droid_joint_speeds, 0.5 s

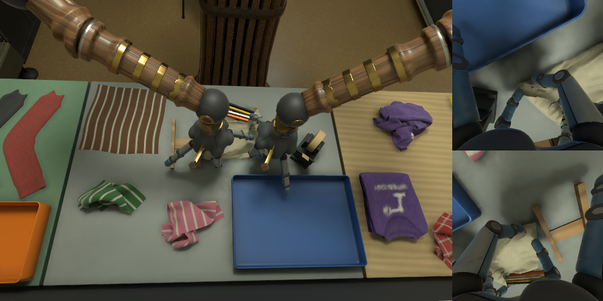R joints 37 72 -119 101 65 -66 -126, 587 -123 36, 1 0 -100, -94 -34 -1, 32, tips 0 -26 179, 146 0 158, 0 26 179, -146 0 157. L joints 19 87 -134 98 78 -47 -166, 588 73 34, 1 1 -100, 34 -94 0, 32, tips 0 26 179, 146 0 158, 0 -26 179, -146 0 158. Torso joints 479. Base. Camera 890 -125 800, -37 7 -93, 1 100 7

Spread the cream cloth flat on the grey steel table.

[0.01, 0.02, 0.02, 0.02, 0.02, -0.02, -0.01, 0.84, 0.000, 0.000, 0.000, 0.000, 0.000, 0.000, 0.000, 0.000, 0.000, 0.000, 0.000, 0.000, 0.01, 0.02, 0.02, 0.01, 0.03, -0.01, -0.02, 0.83, 0.000, 0.000, 0.000, 0.000, 0.000, 0.000, 0.000, 0.000, 0.000, 0.000, 0.000, 0.000, 0.000, 0.000, 0.000, 0.000]
